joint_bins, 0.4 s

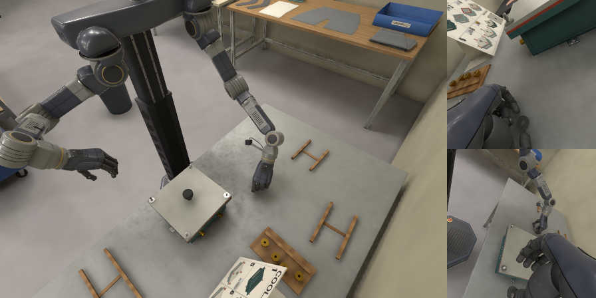R joints 107 70 -69 95 110 -109 -80, 267 -436 322, 0 -1 -100, 26 97 -1, 40, tips 15 19 124, 21 74 126, 4 74 125, -13 75 122, -28 76 109. L joints 0 42 -28 30 63 -55 -75, 559 13 -3, -5 -8 -100, -35 94 -6, 20, tips 17 -23 106, 17 -72 108, 6 -44 74, -10 -40 66, -21 -39 60. Torso joints 752. Base. Camera 861 -462 916, -47 45 -76, 73 68 -5

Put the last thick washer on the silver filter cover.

128 128 128 128 128 128 128 106 128 128 128 128 128 128 128 128 128 128 128 128 128 128 128 127 128 128 127 128 128 128 37 129 123 127 128 132 128 128 128 128 128 128 128 128 128 128 128 128 128 128
